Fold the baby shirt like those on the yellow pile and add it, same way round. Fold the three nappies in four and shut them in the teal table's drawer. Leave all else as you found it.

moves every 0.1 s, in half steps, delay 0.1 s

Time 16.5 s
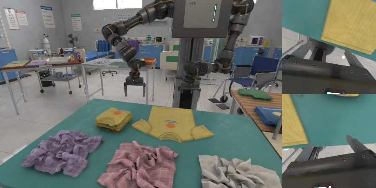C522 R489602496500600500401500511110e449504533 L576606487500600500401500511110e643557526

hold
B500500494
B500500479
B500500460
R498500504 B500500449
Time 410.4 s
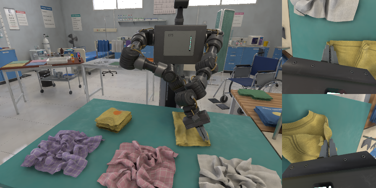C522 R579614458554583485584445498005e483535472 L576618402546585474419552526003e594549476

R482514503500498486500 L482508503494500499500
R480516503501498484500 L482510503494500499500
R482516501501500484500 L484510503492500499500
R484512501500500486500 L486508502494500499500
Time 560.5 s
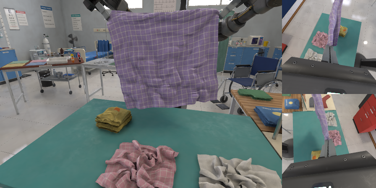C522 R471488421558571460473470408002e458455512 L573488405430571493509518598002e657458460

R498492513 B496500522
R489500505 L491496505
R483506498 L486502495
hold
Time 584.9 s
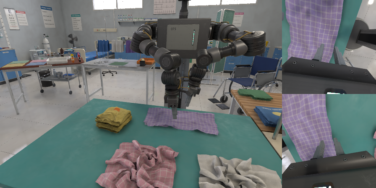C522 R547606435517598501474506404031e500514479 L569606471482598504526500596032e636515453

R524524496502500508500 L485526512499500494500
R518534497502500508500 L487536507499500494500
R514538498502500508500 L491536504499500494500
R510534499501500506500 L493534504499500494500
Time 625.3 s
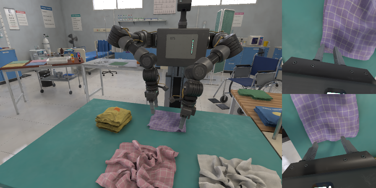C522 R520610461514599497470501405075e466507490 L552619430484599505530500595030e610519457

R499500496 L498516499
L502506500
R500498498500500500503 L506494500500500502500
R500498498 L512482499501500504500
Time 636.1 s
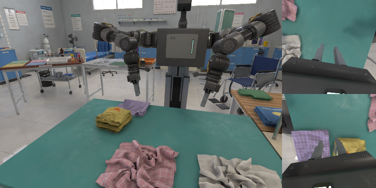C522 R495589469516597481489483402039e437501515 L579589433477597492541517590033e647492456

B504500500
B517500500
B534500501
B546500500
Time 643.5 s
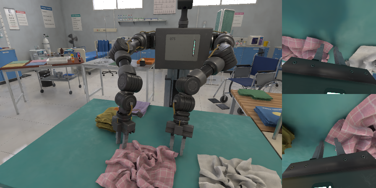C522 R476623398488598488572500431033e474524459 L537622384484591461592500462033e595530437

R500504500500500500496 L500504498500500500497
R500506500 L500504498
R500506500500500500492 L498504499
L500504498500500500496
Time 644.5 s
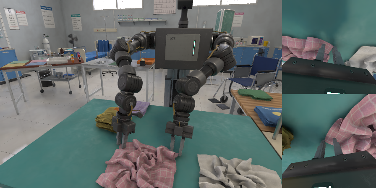C522 R477623398488598487572500431026e474524459 L536622383484591461592500462026e595531438

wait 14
L500508500
hold
L500506500
R498508500
hold
R499506502
R499506502502500500495 L500508500502500500495
hold
hold
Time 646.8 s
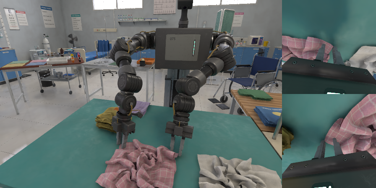C522 R477623398488598487572500431026e474524459 L536622383484591461592500462026e595531438

L502506500
R500506500500500502495 L502506500500500500496
hold
R498508500500498502496 L501508498500500498495
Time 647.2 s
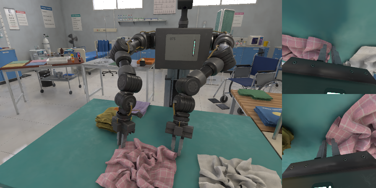C522 R477623398488598487572500431016e474524459 L536622383483591461592501462017e595531438

R498506500
R498506500502500500497 L500506500501500498497
L500506500502500500500
R498506500502500500497 L500508500502500500497
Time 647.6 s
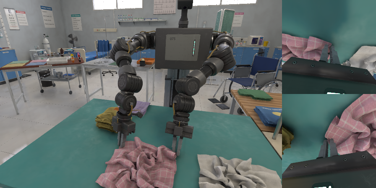C522 R477623398488598487573500431008e474524459 L536622383484591461592500462009e594531438

L502508500500500500500
L500506500500500500495
hold
hold
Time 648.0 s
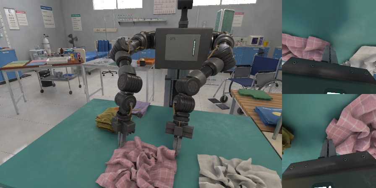C522 R476623398488599488573500431002e474524459 L536622383484591461592500462002e595531438

hold
hold
L500508500
hold
hold
L500506500
hold
hold
L500508500
hold
hold
L500506500
hold
hold
L500508500
hold
hold
L500506500
hold
hold
L500508500
hold
hold
L500506500
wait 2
L500508500
hold
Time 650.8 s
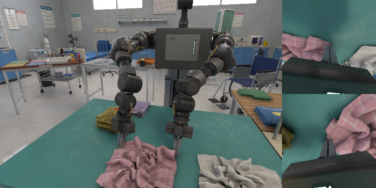C522 R476623398488599488573500431002e474524459 L536622383484591461592500462002e595531438

hold
L500506500
hold
hold
L500508500
hold
hold
L500506500
hold
hold
L500508500
hold
hold
L500506500
hold
hold
L500508500
hold
hold
L500506500
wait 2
L500508500
hold
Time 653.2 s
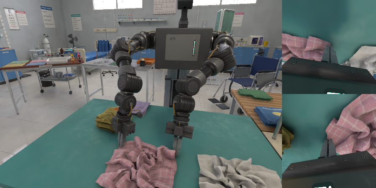C522 R476623398488599488573500431002e474524459 L536622383484591461592500462002e595531438

hold
R500502498
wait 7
R500502498500500500506
hold
hold
hold
hold
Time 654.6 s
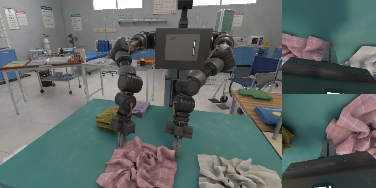C522 R477623398488599488573500431002e475524459 L536622383484591461592500462002e595531438

hold
R500502500500500500495
hold
hold
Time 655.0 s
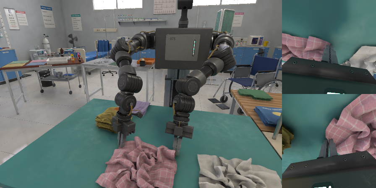C522 R477623398488599488573500431006e475524459 L536622383484591461592500462002e595531438

hold
R500502498
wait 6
R500504498
hold
hold
R500500500 L500502500
R500496500498502499500 L500494500502498501500
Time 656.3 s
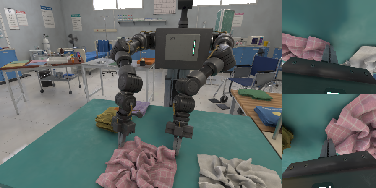C522 R477623398488599488573500431002e475525459 L536622383484591461592500462002e595531438

R500486500497504497500 L502482500503496503500
R500474502497506497500 L502472501503496505500
R501464504497506497500 L503464503504494507500
R503462503497506495500 L505462505504494509500
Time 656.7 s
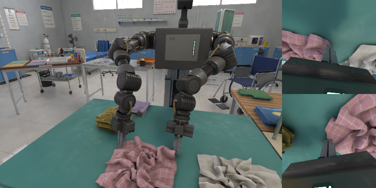C522 R476621397489599487571498430002e472522460 L536620383483591462593502463002e596529437

R502462501496508493500 L505460503505492511500
R502462501496510493500 L505460503507490511500
R503460503494512493500 L505460503507486513500
R505458503494512491500 L507458502510484514500
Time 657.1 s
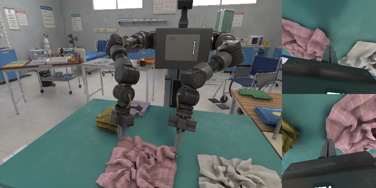C522 R477614398492598485567494426002e467518462 L537613384479591464594509468002e602524434

R503456505493514489500 L509456502510482516500
R503452503495516487500 L511454503513478517500
R503450505494520485500 L511452503513476519500
R503448505494522483500 L511448503516472521500
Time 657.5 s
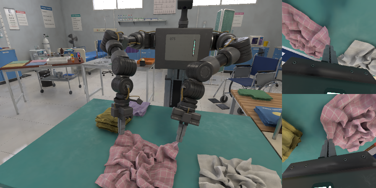C522 R478606399497598481560487421002e461513465 L539605384474591467596520480002e609520432

R505446505492522484500 L513448503518470522500
R508446506493522481500 L514448505518470524500
R505444505493522481500 L514448505518470524500
R506444507495522481500 L516446506520470524500
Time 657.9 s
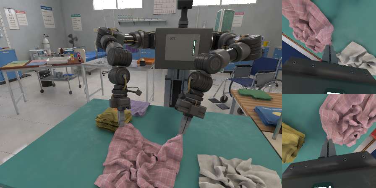C522 R478596399504597476547477415002e454509470 L541595385467590471594534501002e618517430

R506444507496522483500e469476526 L516446506522470521500
R508444508498522482500e473474525 L517444504522472521500
R508446508498520482500 L517446504519474520500
R506446509499518482500 L520446505519474518500
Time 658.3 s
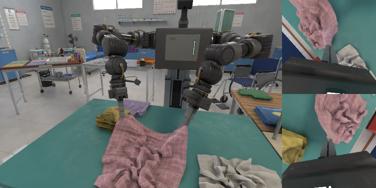C522 R480585401512595472531470410002e447504475 L544585386460588475586546524002e627515428

R509444510499516482500 L520446507521476517500
R509444510502516483500 L522446507521478517500e544480501
R512444514502516483500 L525446508521478517500e542480502
R512444514502516483500 L527444510520478515500
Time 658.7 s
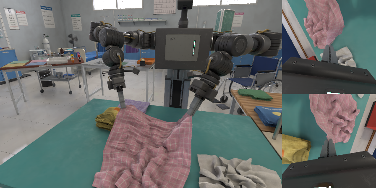C522 R481575403520593470517467407002e443501479 L548575387453586480575551543002e635513428

R512442515502516483500 L531442509522478515500
R513444517502516483500 L532444511523480517500
R513444517504514483500 L533444510523480517500
R515444519504514483500 L534442512522480515500
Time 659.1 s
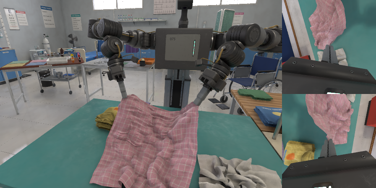C522 R483565405526591469503467406002e440498483 L553565388447583484562551560002e643510429

R516442521504514484500 L536442514524482513500
R518442522504512484500 L536442514522484513500
R517442525504512484500 L537442515522484513500
R517444525504510484500 L537444515522484513500
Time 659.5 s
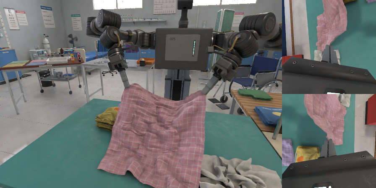C522 R486554409533589468492469405002e437495487 L560554391441580489550546573002e652508430

R518446524505510486500e489478521 L535446518521486511500
R519448526505508488500 L535446518521488509500
R520446530505508488500 L538446521520488507500e536476514
R521444536505508488500 L540446527520488507500e546468519
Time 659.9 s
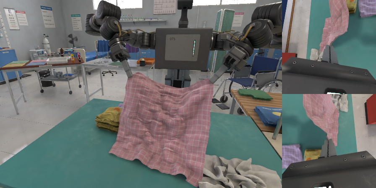C522 R489544414539587469483473405002e435492490 L567543394436576494539539583002e659506432

R525442541505508488500 L546444534520490507500e551470522
R528442547508506490500 L547440540522490507500e549474523
R531440550508504490500e494466526 L550440543522492507500e550470527
R532440552510504489500e495462530 L551440545522492507500e551468529
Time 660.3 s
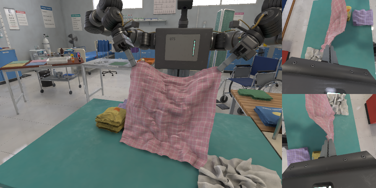C522 R494533421543585469476478405002e434488494 L575533399433574499531529590002e668500436

R530444554510504489500e495466528 L551444545522494505500e551470530
R530448554510504489500 L546446544520494505500e547470531
R527454549508504492500 L541454541517496504500e540474529
R523460542506502492500 L536460536517496502500
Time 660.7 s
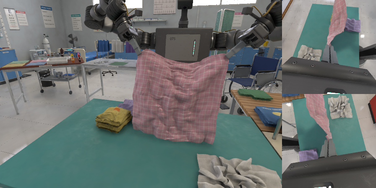C522 R499523431548584473473485405002e433482499 L584522408430571506526518595002e678495442

R519468532507502494500 L528468528513498503500
R514476523 L521476519509498502500
R507488513 L513490511
L505496505
